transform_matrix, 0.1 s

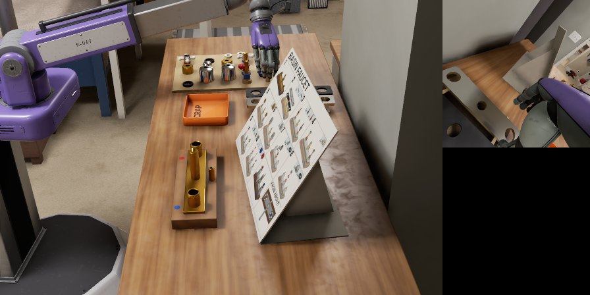R 779 69 125, 0 -1 -100, 25 -97 1, 63, tips 15 8 122, 21 87 123, 4 87 123, -12 87 120, -28 88 105. Camera 832 -1480 824, -11 84 -53, 99 11 -4
matrix: 0.967 0.254 -0.001 0.779 0.254 -0.967 -0.009 0.069 -0.003 0.008 -1.000 0.125; gripper: 0.063; thumb: 0.015 0.008 0.122; index: 0.021 0.087 0.123; middle: 0.004 0.087 0.123; ring: -0.012 0.087 0.120; little: -0.028 0.088 0.105

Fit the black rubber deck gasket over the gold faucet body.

matrix: 0.990 0.143 -0.001 0.801 0.143 -0.990 -0.001 0.104 -0.001 0.001 -1.000 0.091; gripper: 0.064
